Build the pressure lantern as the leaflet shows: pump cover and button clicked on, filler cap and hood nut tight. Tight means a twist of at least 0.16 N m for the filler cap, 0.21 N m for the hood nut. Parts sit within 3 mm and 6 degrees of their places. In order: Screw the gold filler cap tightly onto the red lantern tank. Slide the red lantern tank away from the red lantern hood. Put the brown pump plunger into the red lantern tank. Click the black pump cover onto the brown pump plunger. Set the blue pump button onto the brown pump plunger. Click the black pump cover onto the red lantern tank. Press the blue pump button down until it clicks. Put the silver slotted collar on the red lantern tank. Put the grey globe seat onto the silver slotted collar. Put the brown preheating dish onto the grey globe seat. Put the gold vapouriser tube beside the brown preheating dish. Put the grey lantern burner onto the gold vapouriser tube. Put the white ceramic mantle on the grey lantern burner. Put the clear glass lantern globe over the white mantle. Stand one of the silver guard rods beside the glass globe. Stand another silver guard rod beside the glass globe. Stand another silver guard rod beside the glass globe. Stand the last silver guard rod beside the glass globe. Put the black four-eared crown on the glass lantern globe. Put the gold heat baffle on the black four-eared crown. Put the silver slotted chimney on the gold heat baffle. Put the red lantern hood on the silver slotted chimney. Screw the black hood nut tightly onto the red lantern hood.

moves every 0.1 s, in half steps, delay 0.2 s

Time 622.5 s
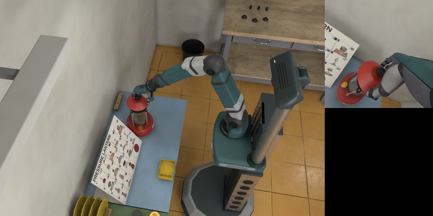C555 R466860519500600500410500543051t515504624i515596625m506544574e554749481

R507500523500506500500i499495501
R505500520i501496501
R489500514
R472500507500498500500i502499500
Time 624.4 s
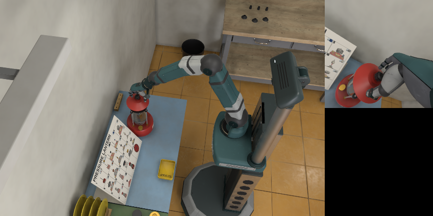C555 R463860519503600498410503543048t515504624i515590625m506544574e551751483

R513504496503500505500
R501502511
R498502519500504500500
R500500522500504500500
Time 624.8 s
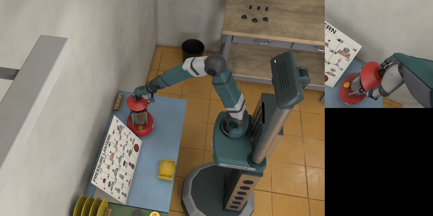C555 R467860516500600500409500541048t515504624i515590625m506544574e554748480

R503498523500504500500i499500500
R506500526500506500500
R512500525
R518500522500506500500i497497500
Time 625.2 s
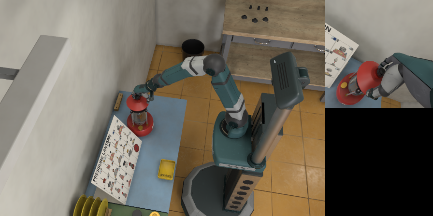C555 R466860519500600500410500543049t515504624i517592625m506544574e554749482

R523498515i497494500
R525498510500504500500
R526500503i498490501
R527500496500502500500i500490501
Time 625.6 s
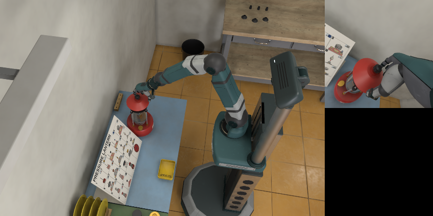C555 R469860523500600500411500546051t515504624i514596624m506544574e554749482

R523500488i501489501
R517500485i503491501
R511500481499498498500
R505500479499496498500i502501500
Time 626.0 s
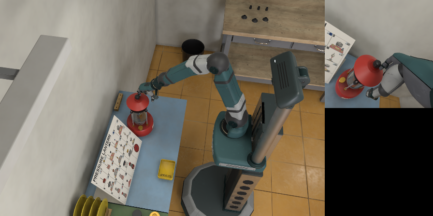C555 R473860522499600500412499547047t515504624i512588625m506544574e557747482

R500500478500494500500i501505500
R494500479i500506500
R488500484500496500500
R482500486500496500500i500503500
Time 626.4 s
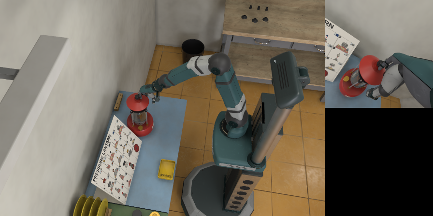C555 R474860518500600500410500544047t515504624i515587625m506544574e559747480

R479500493500496500500
R476500496i500505499
R475500503i500507499
R478500509i500509499
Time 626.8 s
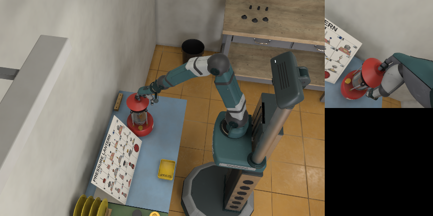C555 R471860515500600500409500542046t515504624i515585626m506544574e557747480

R481500516i499510499
R486500522500502500500
R493500526500504500500i498507499
R500500527500506500500
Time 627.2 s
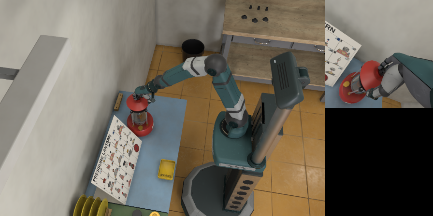C555 R467860517500600500409500542048t515504624i516590625m506544574e555748480

R508498525i498501500
R513498522500506500500i498498500
R518500518i498496500
R522500514500504500500i498494500
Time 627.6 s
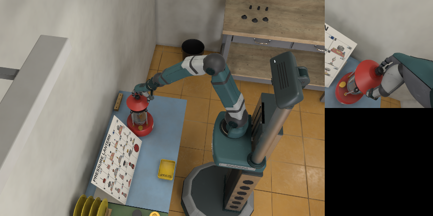C555 R467860521500600500410500544052t515504624i516597625m506544574e554749482

R523500506500504500500i499492501
R525500501i500491501
R523500493i501490501
R521500488i502490502
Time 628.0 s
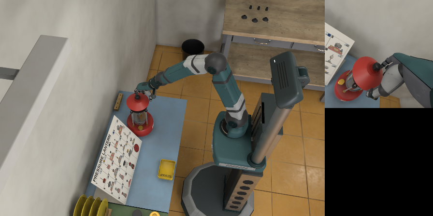C555 R471860523500600500412500547051t515504624i513597624m506544574e555748482

R515500481500498500500i502491502
R509500478500496500500
R504500476i502496500
R496500478500494500500i501501500
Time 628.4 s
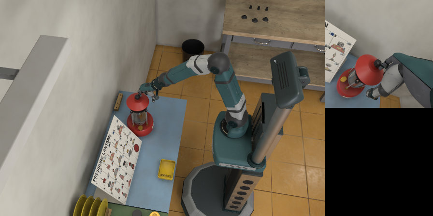C555 R474860521500600500412500547047t515504624i514587626m506544574e558747481

R490500480i500504499
R488500484500496500500i500505500
R481500489500496500500
R477500494500496500500i500505500
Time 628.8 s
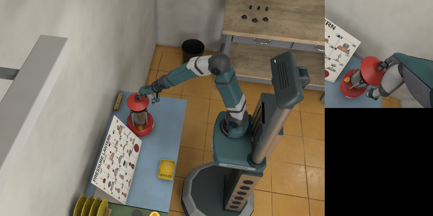C555 R474860517500600500410500544046t515504624i515587626m506544574e558747480

R476500501
R479500506i500508499
R479500512i499509499
R485500519500502500500
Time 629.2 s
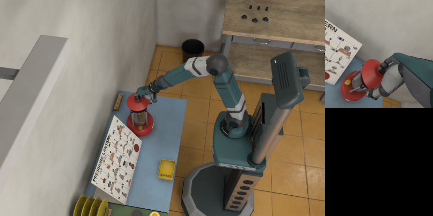C555 R470860515500600500409500542046t515504624i516586626m506544574e556747480

R489500523500504500500i498507498
R494500525
R503500525500506500500
R511500526i498500500
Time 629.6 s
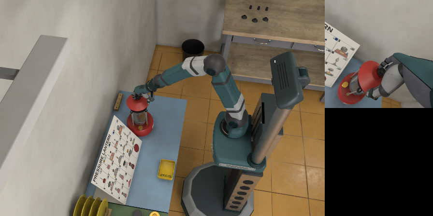C555 R466860518500600500410500543050t515504624i516593625m506544574e554749481

R516500523500506500500i498498500
R517500521i498496501
R513500513500504500500i498494501
Ri500494501
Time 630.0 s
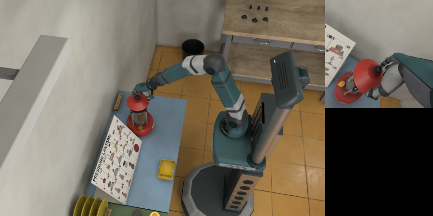C555 R468860522500600500411500545052t515504624i514597624m506544574e554749483

Ri500494501
Ri501494501
R503500501i501494501
R511500504500502500500
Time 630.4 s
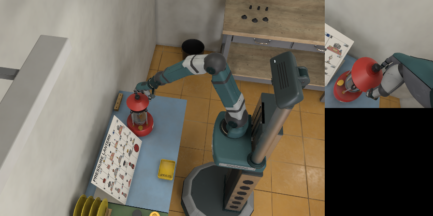C555 R469860524500600500411500546050t515504624i513593625m506544574e554749483

R516500505i501494501
R517498507i501494501
R514496506502498499500
R504490507508492498500i501501500
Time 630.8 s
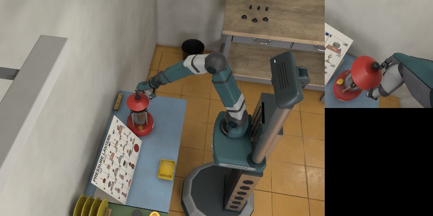C555 R471860524500600500412500547047t515504624i514588626m506544574e555749483

R491486509512484496500i500503499
R476490505517476494500i500504499
R463500498519470493500
R455510491517468494500
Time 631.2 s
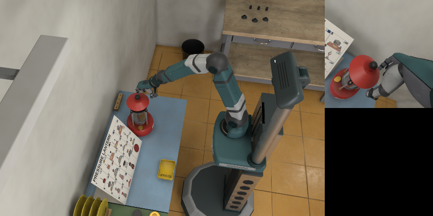C555 R471858526502600506409499541047t515504624i515588626m506544574e556748483

R454514485515472495500
R464510486512480496500
R476504492506488499500
R488502495504494498500
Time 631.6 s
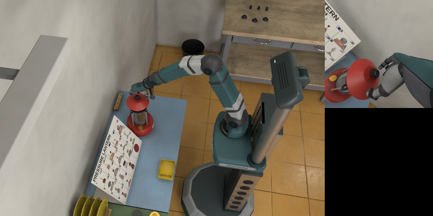C555 R462860525504598518402500521048t515504624i515590625m506544574e551751483

hold
hold
R500500500
hold
hold
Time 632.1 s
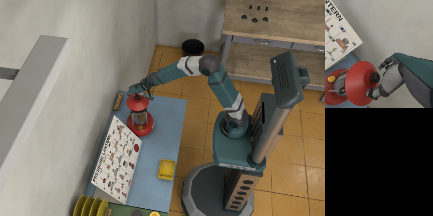C555 R460860524504598521401500517048t515504624i515590625m506544574e549752483

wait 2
Rt500506500i500494500
hold
Ri500494500
Rt500505500i500494500
Rt500504500i500494500
Rt500504500i500494500
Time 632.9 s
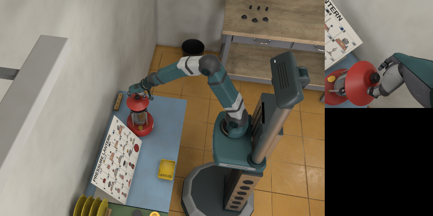C555 R460860524504598520401500517040t515509624i515584625m506544574e549752483

Rt500503500i500495500
Rt500504500i500495500
Ri500496500
Rt500504500i500496500
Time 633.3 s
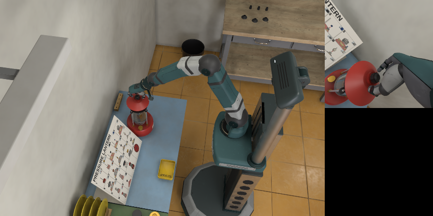C555 R460860524504598520401500517032t515514624i515577625m506544574e549752483

Rt500504500i500496500
Rt500504500i500496500
Rt500504500i500496500
Rt500504500i500496500
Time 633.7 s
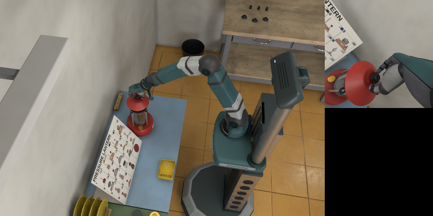C555 R460860524504598520401500517025t515518624i515572625m506544574e549752483

Rt500504500i500496500
Rt500504500i500496500
Rt500504500i500496500
Rt500504500i500501500
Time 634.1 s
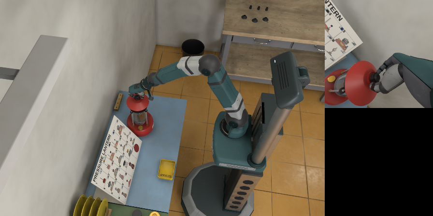C555 R460860524504598521401500517018t515522624i515568625m507544574e549752483

Rt500504500i500501500
Rt500501500i500498500
Rt501506498i501491498m500500499
Rt501512497i502485496m500500497
Rt501517496i502483495
Rt501516496m500500497
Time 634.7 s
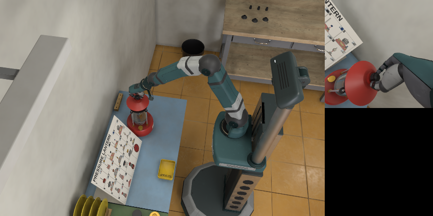C555 R460860524504598521401500517014t515526624i515567626m507544574e549752483

Ri502484495m500500497
R500498500498502501500m500500497
R500498500496504502500m500500497
R500498500495508503500m500500497
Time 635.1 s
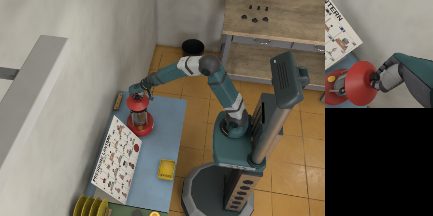C555 R460860524504598520401500517012t515527624i515565625m507544569e549752484

R501498502492510502500
R501498502492512502500m500500497
R501498502490514503500
R501498502490514503500
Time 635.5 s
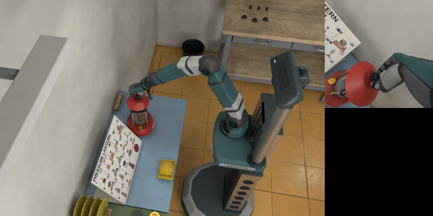C555 R460860524504599516403500523012t515527624i515565625m507544566e549752484

R501498502490512503500m500501498
R501498502492512502500
R501498502495510503500
R501500502496506502500
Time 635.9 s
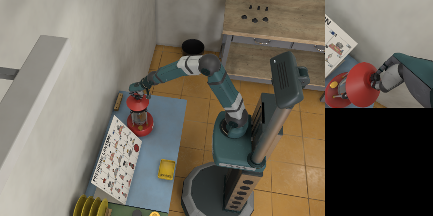C555 R460860524503600509405500531012t514527624i515565625m507544563e549752484

hold
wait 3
R501498502
hold
Rt504516495
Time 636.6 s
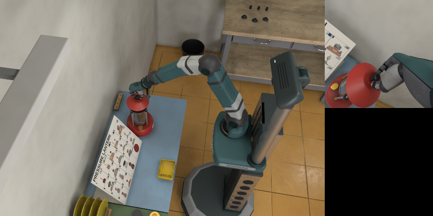C555 R460860524503600507406500535013t514527624i515565625m507545563e549752484

R503498501
hold
hold
R501498502498502501500
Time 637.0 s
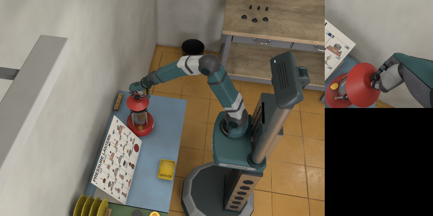C555 R460860524503600507406500535013t515527624i515565625m507545563e549752484

R501498502498504501500
R501498502496506502500
R501498502495510503500t501516496
R503498501493512504500
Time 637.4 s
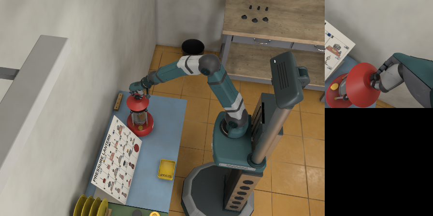C555 R460860524502600506407500536013t516527624i515565625m507545563e549752484

R503498501491514504500
R502500504491514504500
R502500504491514504500
R504498503491514504500
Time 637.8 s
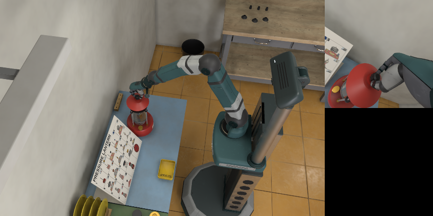C555 R460860524500600501410500543013t515527624i515565625m507545563e549752484

R504500503493512504500
R503500501495508503500
hold
R501500502498502501500
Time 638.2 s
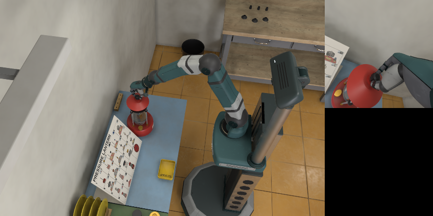C555 R460860525497600495414500551013t515527624i515565625m507545563e549752485

hold
hold
hold
R503498501498504501500
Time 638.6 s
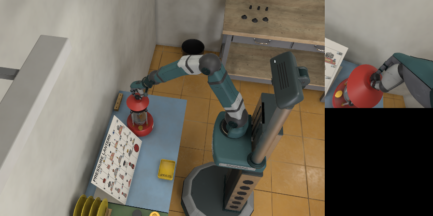C555 R460860525496600494415500553013t515527624i515565625m507545563e549752485

R503498501496506502500
R503500501495508503500
R503500501494512505500
R504500503492514506500
R504500503492514506500
